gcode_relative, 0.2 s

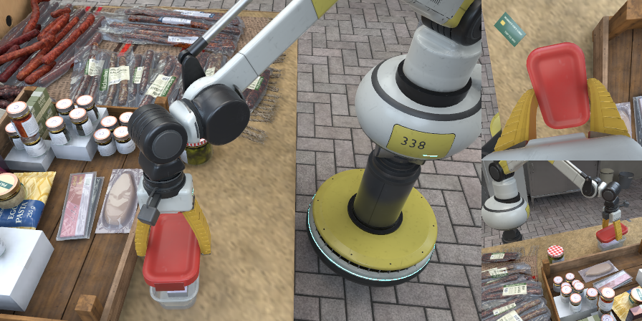R 625 -467 91, 18 5 -98, 29 -96 0, 94. Camera 976 -243 769, -66 -18 -73, -26 97 0

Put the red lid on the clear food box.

G91 G1 X0.2 Y0.1 Z-2.5 A0.0 B0.0 C0.0 S88.9
